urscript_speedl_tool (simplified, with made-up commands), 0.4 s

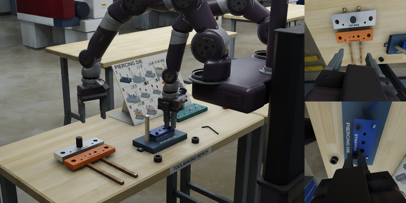R 73 667 1603, 1 100 0, -87 1 50, 20. L -219 550 1406, -1 100 0, 87 1 50, 70. Base. Camera 736, 0 33 94, 100 0 0

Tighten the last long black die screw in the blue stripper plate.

right: speedl(in_tool([0.000, -0.002, 0.000, -0.01, 0.00, -2.22]), a=5)
right: rq_move(201)
left: speedl(in_tool([0.000, 0.000, 0.000, 0.00, 0.00, 0.00]), a=5)
left: rq_move(65)
set_base([0.000, 0.000, 0.000])
